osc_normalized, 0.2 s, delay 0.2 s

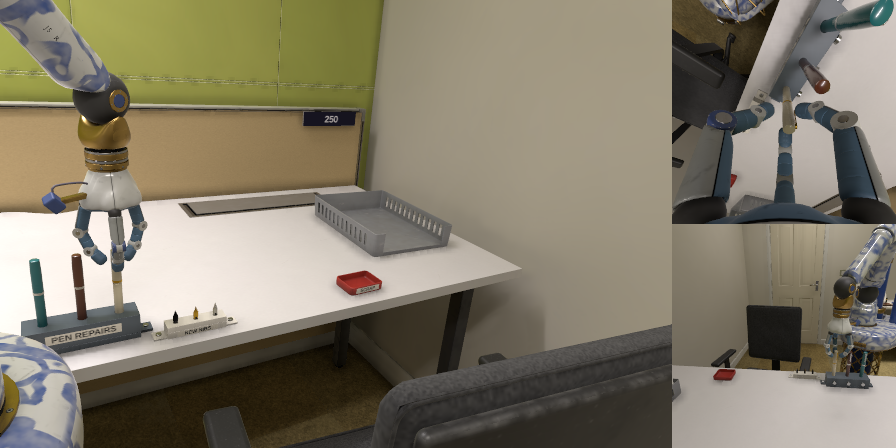R 464 -5 147, 2 0 -100, 86 50 2, 29, tips 0 -21 147, 19 12 146, -19 13 147. Base. Camera -268 -325 495, 94 -4 -34, -1 -100 9

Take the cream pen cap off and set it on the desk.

[0.015, 0.006, -0.016, 0.000, 0.000, 0.000, 0.73, 0.000, 0.038, 0.000, -0.030, -0.017, 0.000, 0.030, -0.016, -0.003, 0.000, 0.000, 0.000]
